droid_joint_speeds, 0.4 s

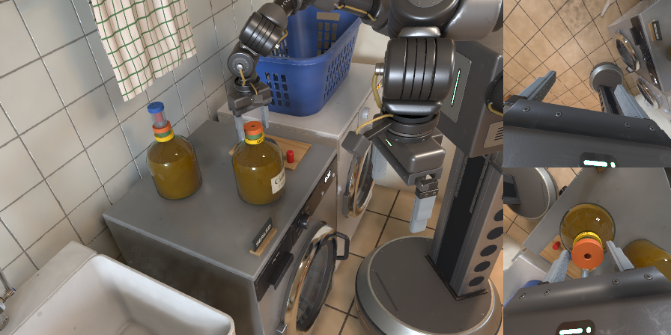R joints 120 2 -125 71 -68 39 -132, 611 -103 242, 0 0 -100, 95 33 0, 68. L joints -24 147 30 87 -84 50 118, 479 435 421, 0 0 -100, 0 -100 0, 110. Torso joints 751. Base. Camera 736 831 857, -9 -78 -63, -97 20 -12

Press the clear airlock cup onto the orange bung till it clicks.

[0.07, -0.02, -0.01, -0.04, -0.04, 0.09, -0.04, 0.38, 0.00, 0.00, 0.00, 0.00, 0.00, 0.00, 0.00, 0.00, 0.000, 0.000, 0.000, 0.000]
